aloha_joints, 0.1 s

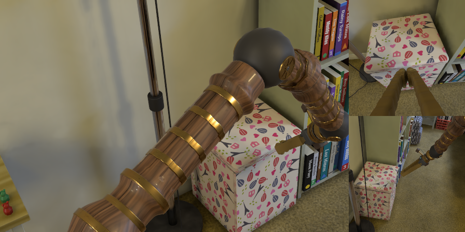R joints -5 69 77 63 45 51, 1057 301 474, 7 64 -76, 99 -12 0, 0. Camera -40 -595 1832, 45 62 -65, 76 -64 -9
[-0.095, 1.197, 1.349, 1.104, 0.783, 0.892, 0.00]

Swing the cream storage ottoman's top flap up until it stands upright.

[-0.092, 1.206, 1.347, 1.131, 0.794, 0.865, 0.00]
